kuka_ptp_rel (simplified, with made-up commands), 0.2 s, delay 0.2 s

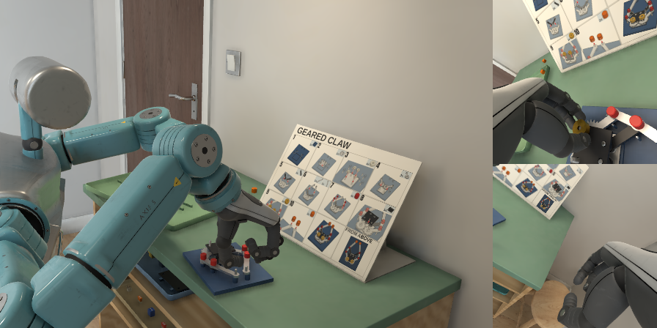R joints 139 83 -81 113 95 -90 23, 490 -392 207, 0 0 -100, 99 15 0, 8, tips 18 30 107, 18 63 108, 6 43 74. L joints 125 -2 -99 82 81 -110 135, 569 11 58, 0 0 -100, -56 -83 0, 16, tips 15 -32 124, 24 -63 125, 6 -62 125. Torso joints 110. Base. Camera 272 -1008 574, 30 90 -30, 95 -30 5

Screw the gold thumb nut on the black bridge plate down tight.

L: PTP_REL {A1 0.83, A2 5.59, A3 0.12, A4 8.98, A5 -5.72, A6 7.43, A7 -11.16}
L: GRIP(0.8)
L: SET_thumb({thumb_x -0.8, thumb_y -0.3, thumb_z -0.9})
L: SET_middle({middle_x -0.3, middle_y 1.2, middle_z -1.1})
